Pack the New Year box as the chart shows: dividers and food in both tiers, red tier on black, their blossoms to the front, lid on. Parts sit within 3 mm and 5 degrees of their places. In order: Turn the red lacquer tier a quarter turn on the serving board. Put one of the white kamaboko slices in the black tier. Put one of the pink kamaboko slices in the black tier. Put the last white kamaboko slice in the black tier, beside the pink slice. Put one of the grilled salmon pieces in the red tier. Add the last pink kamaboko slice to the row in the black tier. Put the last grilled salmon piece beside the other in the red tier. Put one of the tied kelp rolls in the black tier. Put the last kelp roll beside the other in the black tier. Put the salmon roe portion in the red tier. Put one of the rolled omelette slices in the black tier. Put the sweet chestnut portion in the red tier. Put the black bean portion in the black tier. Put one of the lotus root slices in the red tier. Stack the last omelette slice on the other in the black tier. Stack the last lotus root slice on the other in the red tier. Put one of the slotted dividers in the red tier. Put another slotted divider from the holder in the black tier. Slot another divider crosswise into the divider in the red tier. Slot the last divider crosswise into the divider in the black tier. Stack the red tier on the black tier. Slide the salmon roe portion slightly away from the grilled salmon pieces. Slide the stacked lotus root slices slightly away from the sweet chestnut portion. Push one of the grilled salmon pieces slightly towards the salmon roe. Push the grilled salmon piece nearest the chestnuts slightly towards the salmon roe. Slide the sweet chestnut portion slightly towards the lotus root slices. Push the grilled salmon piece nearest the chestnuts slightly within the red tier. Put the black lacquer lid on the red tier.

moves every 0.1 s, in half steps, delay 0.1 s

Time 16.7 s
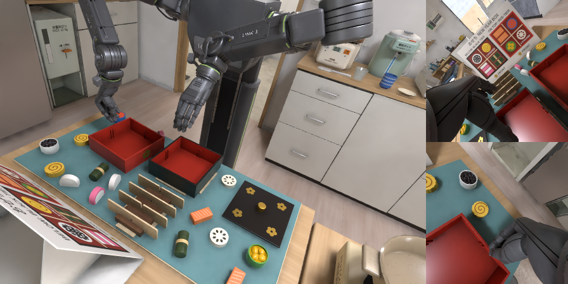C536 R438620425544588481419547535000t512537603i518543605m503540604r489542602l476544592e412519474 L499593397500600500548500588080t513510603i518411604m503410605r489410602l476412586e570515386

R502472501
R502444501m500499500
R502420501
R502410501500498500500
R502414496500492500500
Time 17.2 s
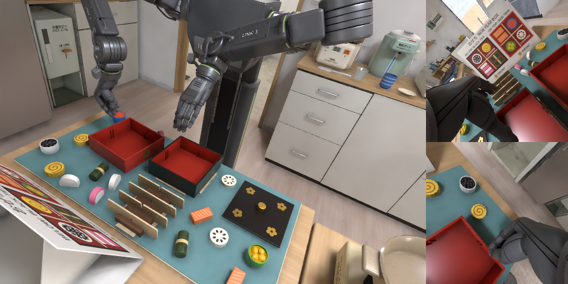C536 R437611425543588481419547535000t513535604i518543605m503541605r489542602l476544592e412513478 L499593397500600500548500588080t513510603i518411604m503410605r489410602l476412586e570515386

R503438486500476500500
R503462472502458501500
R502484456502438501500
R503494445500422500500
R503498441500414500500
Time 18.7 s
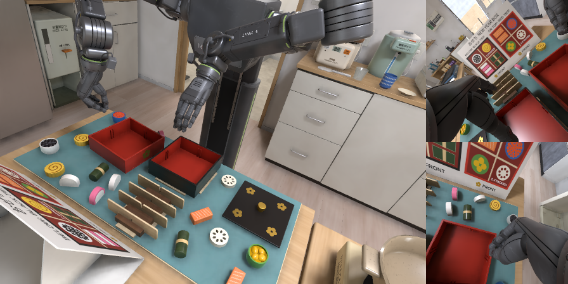C536 R438601408540588525425548454000t513535604i518543605m503541605r489542602l476544592e413517472 L499593397500600500548500588080t513510603i518411604m503410605r489410602l476412586e570515385

R498498504500502500500
R486496511498506499500
R471494521499512497500
R452492532500518496500e483490538
R436490546499526493500e479484554 L501498503
R422488561498534490500e475482571
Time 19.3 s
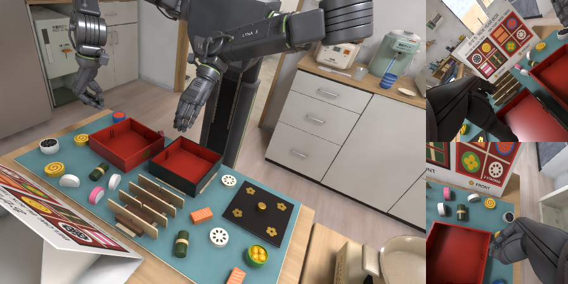C536 R432600412544587521422549461000t513535604i518543605m503541605r489542602l476544592e411516478 L499593397500600500548500588080t513510603i518411604m503410605r489410602l476412586e570515385

R415488575497544487500e472484591
R412490590496550482500e471490606
R414494602494558477500e471498622
R420498614491564469500e476508640
R430504619489570465500e483520648
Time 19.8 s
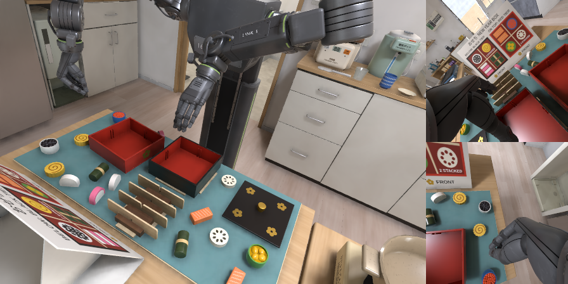C536 R414598429560580499420559487000t513535604i518543605m503541605r489542602l476544592e405514501 L499593397500600500548500588080t513510603i518411604m503410605r489410602l476412586e570514385

R444510619488572462500e492534653
R458514609489568465500e500544641
R468518594491562469500e507552627
R478520579496554473500e511556602
R489526562499548475500e512560582
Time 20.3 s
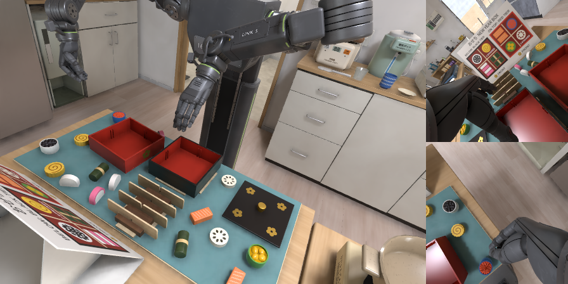C536 R405600449568563462438577515000t513535604i518543605m503541605r489542602l476544592e405523530 L499593397500600500548500588080t513510603i518411604m503410605r489410602l476412586e570515385

R503530547501542476500e511568566
R521536529501536476500e509578549
R538540508502530474500e505588534
R558542487503522472500
R575540466503512472500e496600491
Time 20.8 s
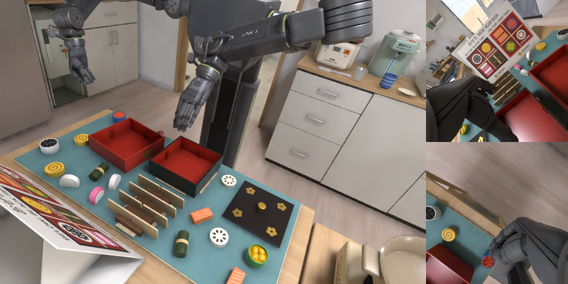C536 R408607454566551445458586529000t513535604i518543605m503541605r489542602l476544592e406538541 L499593397500600500548500588080t513510603i518411604m503410605r489410602l476412586e570515385

R589534449502504474500e493596470
R599524434503496477500e489586447
R605516426505490482500e484570425
R608506425508484488500e482552412
R605498426508480497500e482534399
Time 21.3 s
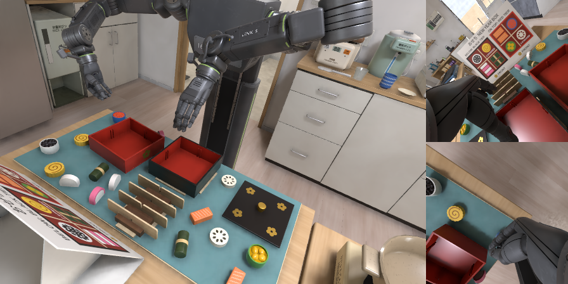C536 R428613441574541448472591532000t513535604i518543605m503541605r489542602l476544592e404555531 L499593397500600500548500588080t513510603i518411604m503410605r489410602l476412586e570514386

R598492431509476505500e483516393
R589488440512474513500e484496391
R575484450512474520500e486478390
R559482458514476525500e490460392
R541480467513480531500e494448401
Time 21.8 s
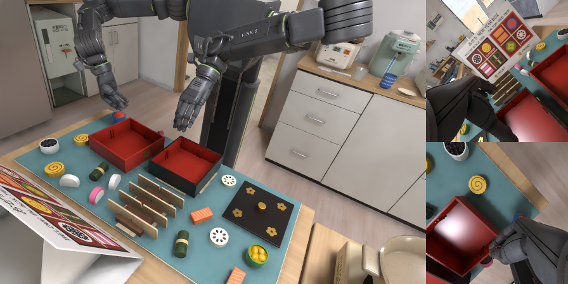C536 R445611430578551465459585533000t513535604i518543605m503541605r489542602l476544592e401554509 L499593397500600500548500588080t513510603i518411604m503410605r489410602l476412586e570514386

R524480474511482535500e500438408
R510480480510486539500e503428419
R496480487509488540500e505424428
R485478490509492540500e511424438
R476478494509494540500e513426448
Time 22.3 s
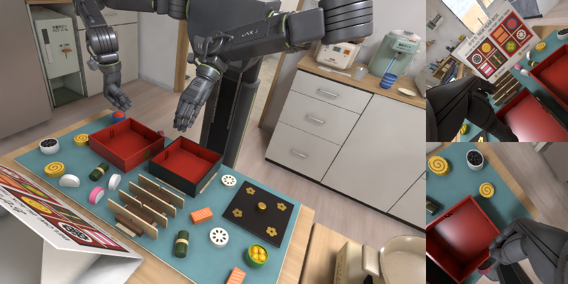C536 R447608426565572477436569533000t513535604i518543605m503541605r489542602l476544592e401540493 L499593397500600500548500588080t513510603i518411604m503410605r489410602l476412586e570514386

R471478494506496537500e516430454
R471478496505498534500e516436463
R471480499503500529500e513450475
R475482501503500524500e513458480
R479486501503500517500e510468485
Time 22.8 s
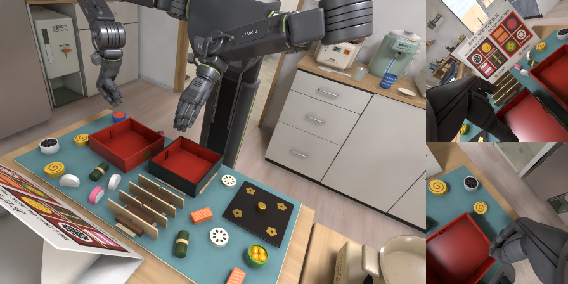C536 R440605425548586480422552535000t513535604i518543605m503541605r489542602l476544592e404528487 L499593397500600500548500588080t513510603i518411604m503410605r489410602l476412586e570514386

R487490500501500512500
hold
R499496502
hold
hold
hold
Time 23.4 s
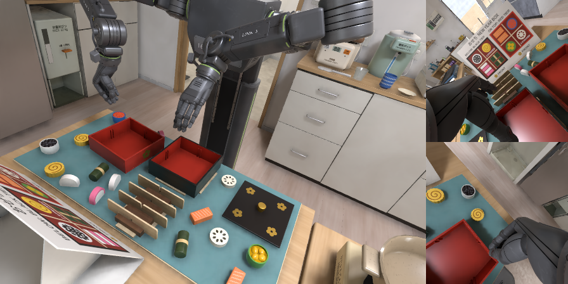C536 R438603425543588481419547535000t513535604i518543605m503541605r489542602l476544592e405525486 L499593397500600500548500588080t513510603i518411604m503410605r489410602l476412586e570514386

R502512501t500502500i500498500m500501500r500501500l500501500
R502530501t500496501i500505501m500507501r500507500l500505500
R502558501t500488501i500512500m500514501r500511500l500512500
R502578501t500486500i500513500m500515500r500513500l500512500
R501578503i500512499m500512500r500508499
R501562503t500494500r500507500l501507500e504528479
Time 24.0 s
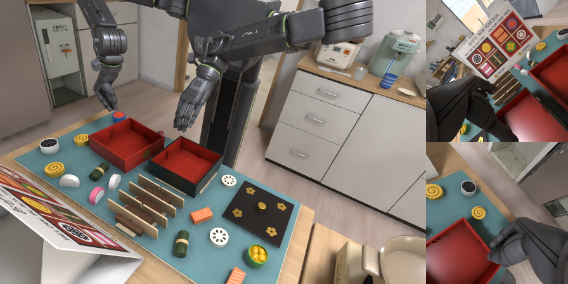C536 R438613425543588481419547535017t513524605i518554606m503554606r489554602l476555592e405531483 L499593397500600500548500588080t513510603i518411604m503410605r489410602l476412586e570514386

R503536504m500503500
R502516501
hold
hold
hold
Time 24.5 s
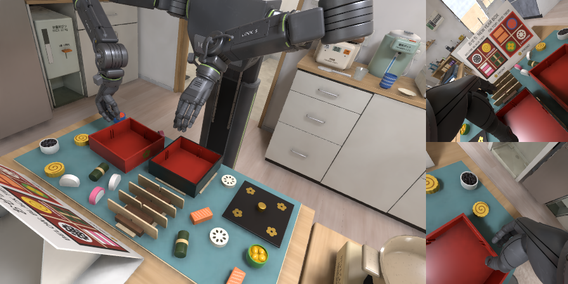C536 R438619425543588481419547535026t513520605i518558606m503559605r489559602l477560592e405533481 L499593397500600500548500588080t513510603i518411604m503410605r489410602l476412586e570514385

R501512503
R501526503502500501500
R500540504
R501546503
R499538502
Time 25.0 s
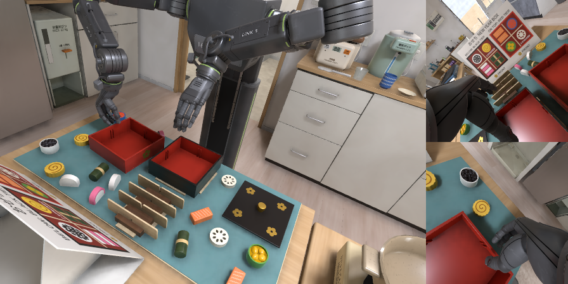C536 R438625425543588482419547535026t513520605i518558606m503559605r489559602l477560592e406536480 L499593397500600500548500588080t513510603i518411604m503410605r489410602l476412586e570514385

R501526503
R501512503
hold
hold
hold
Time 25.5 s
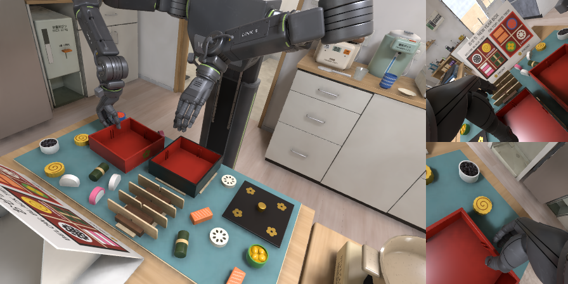C536 R438628425543588482419547535026t513520605i518558606m503559605r489559602l477560592e406538479 L499593397500600500548500588080t513510603i518411604m503410605r489410602l476412586e570514385

Rt500505500i500496500m500497500r500497500l500498500
Rt500507500i500493500m500494500r500494500l500496500
hold
Rt500506500i500493500m500494500r500494500l500495500
Rt500505500i500493500m500494500r500494500l500495500
Rt500505500i500493500m500494500r500494500l500494500
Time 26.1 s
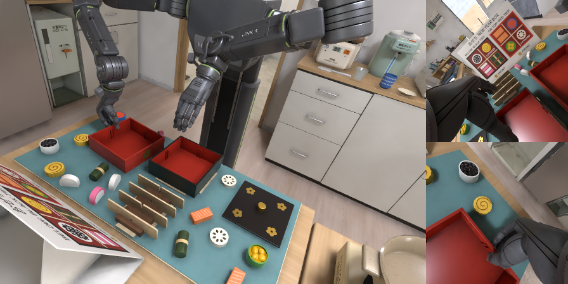C536 R438628425543588482419547535009t513528605i518550606m503551606r489551603l477554592e406538479 L499593397500600500548500588080t513510603i518411604m503410605r489410602l476412586e570514385

Rt500505500i500498499m500494500r500494500l500494500
Rt500501500m500494500r500494500l500494500
Rt500503499i500496499m500498500r500494500l500493499
Rt501511496i499490497m501498498r500494500l500492499
Rt502519493i499487496m501497497
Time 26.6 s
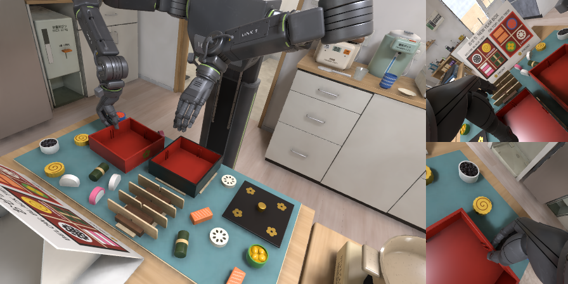C536 R438628425543588482419547535005t513530605i518548606m503546606r489542603l477544592e406538479 L499593397500600500548500588080t513510603i518411604m503410605r489410602l476412586e570514385

Rt502523490i499485494m501495496l500497500
Rm500495497r501496498
Rr501497498
hold
R500496500m500496499r501497498
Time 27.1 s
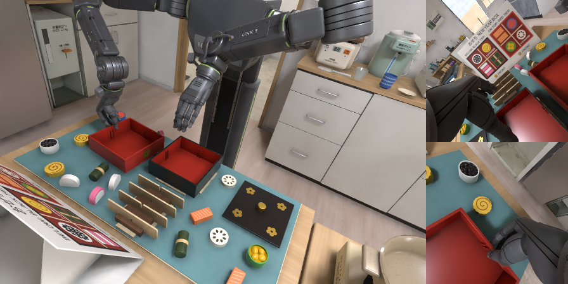C536 R438628425543589482419546535002t514531605i520547606m503545604r489541603l477541592e406538479 L499593397500600500548500588080t513510603i518411604m503410605r489410602l476412586e570514385

R500494500
R502484501
R502470501
R502442501e495466515
R502418501
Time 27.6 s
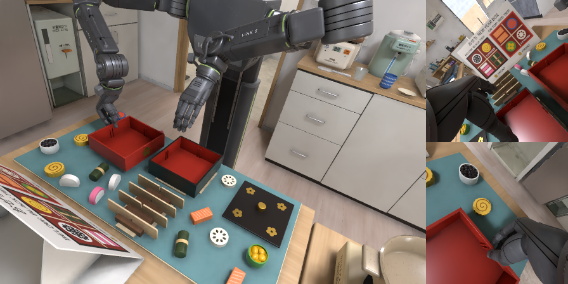C536 R438625425543589482419546535002t515531604i520547606m503545605r490540602l477541592e406536480 L499593397500600500548500588080t513510603i518411604m503410605r489410602l476412586e570514385

R502406501498498499500
R502412496500494500500
R501436485500478500500
R503460472500458500500t499521491i496485494
R504482457499438497500e512490477
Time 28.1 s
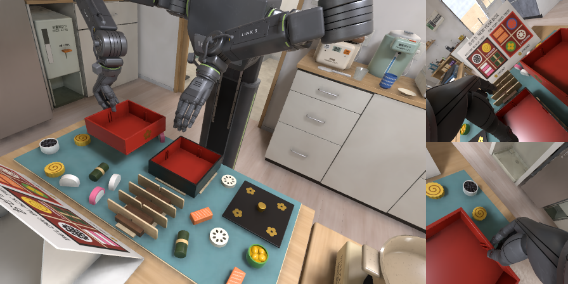C536 R438610423544589486415546527002t515531604i520547606m503545605r490540602l477541592e405528482 L499593397500600500548500588080t513510603i518411604m503410605r489410602l476412586e570514385

R502492447499422497500e516492468
R502496443499414497500e515502465
R505496442498410499500e517504462
R505496442498410499500
R505498442498410499500
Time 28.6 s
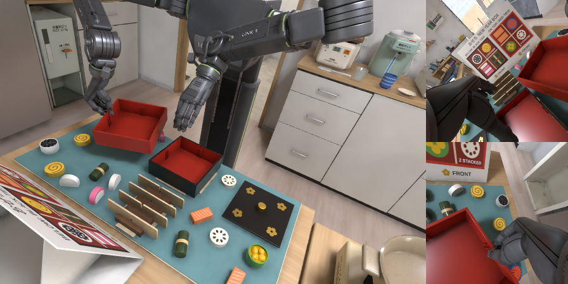C536 R438609413545588514415547476002t514532604i516548606m503545605r490539601l477541592e408527475 L499593397500600500548500588080t513510603i518411604m503410605r489410602l476412586e570514385

R506498440498410499500
R508498441498410499500t498520491r499500500
R509498442498410499500e524514458
R508498444498412499500e525514459
R508498448500420500500
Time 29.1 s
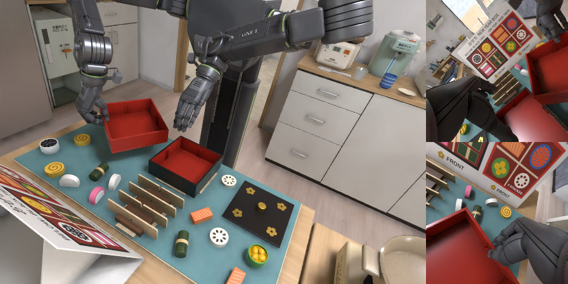C536 R439609401528588538445547430002t513532604i516548606m503545605r489539602l477541592e413530467 L499593397500600500548500588080t513510603i518411604m503410605r489410602l476412586e570514385

R507500456501432498500t498520491i501484493r501498500
R506508471501452498500
R503526486499472497500
R502550496i497486494
R502570501500496500500i496488495r501496498
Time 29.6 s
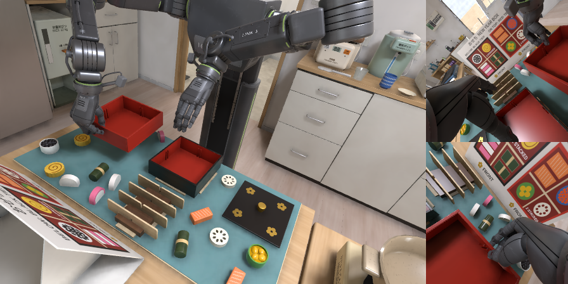C536 R439613395514588545471547416002t513531604i520545606m503544605r489541603l477541592e416535462 L499593397500600500548500588080t513510603i518411604m503410605r489410602l476412586e570514385

R502570501
R502556501500500500500e511528488
R501532503
hold
hold
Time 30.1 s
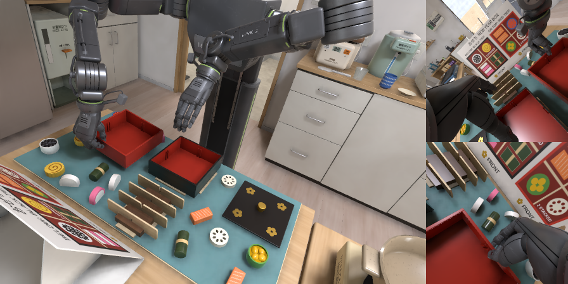C536 R439623395514589544472546416002t513531604i518547606m503545605r490539602l477541592e417540460 L499593397500600500548500588080t513510603i518411604m503410605r489410602l476412586e570514385

hold
R502498501
hold
R504500502499498497500
R503506504495496493500
R503510504491494491500
R503514504493496492500
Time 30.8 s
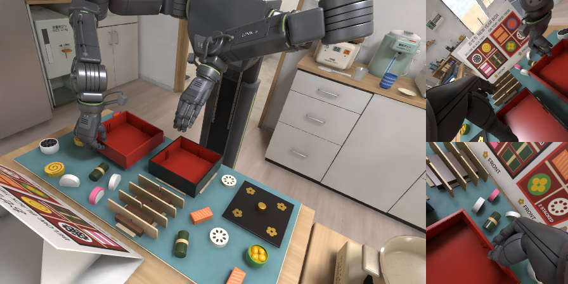C536 R439625395515589542474545414002t513531604i518547606m503545605r490539602l477541592e416541461 L499593397500600500548500588080t513510603i518411604m503410605r489410602l476412586e570514385

R502514501
R501514503
R501512503499500497500
R501508503
R501504503
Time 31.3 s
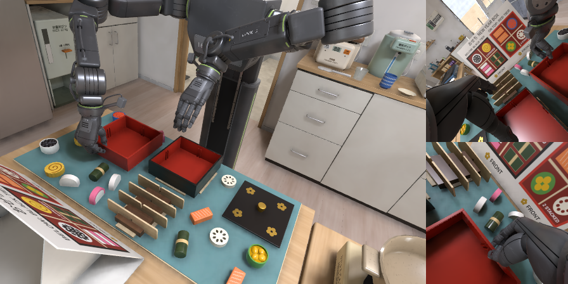C536 R439628395517590540476543413002t513531604i518547606m503545605r490539602l477541592e416543462 L499593397500600500548500588080t513510603i518411604m503410605r489410602l476412586e570514385

hold
hold
R502498501
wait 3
Li499500500m500506500r500501500
Li498500500m500528495r500517501l501507503
Li496500500m501547477r501544489l503531505
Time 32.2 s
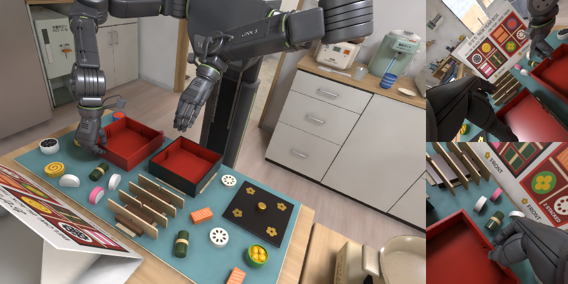C536 R439628395517590540476543413002t513531604i518547606m503545605r490539602l477541592e416544462 L499593397500600500548500588080t513510603i517411604m503414605r490411602l476412586e570514385

Li496500500m502544463r502554464l506551489
Lm502525466r502538456l505547465
Lm502508481r501514465l504524460
Lm500502493l501504474
Rt498521491i499486494m501498499 Lm500500495l500500493
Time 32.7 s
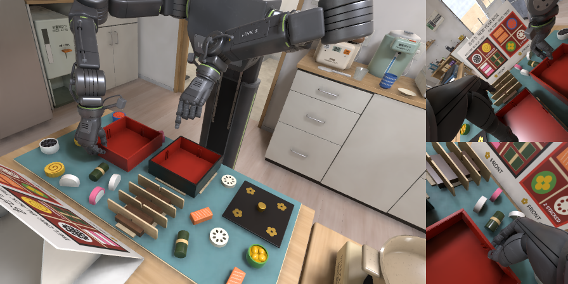C536 R439628395517590540476543413002t513531604i518547606m503545605r490539602l477541592e416544462 L499593397500600500548500588060t513511603i513412604m505463566r491467559l482468555e570514385

R501498503500500500500t498516494i499489496m500498499r500498499 Ll501500498
Rt499506499i500496499m500499500r500499500 Lr500499499l500500499
Rt500499500i500501500m499500500r500501500l500501500
Rt500499500i500501500m500502500r500502500l500502500
Rt500499499i500502500m500503500r500503500l500503500
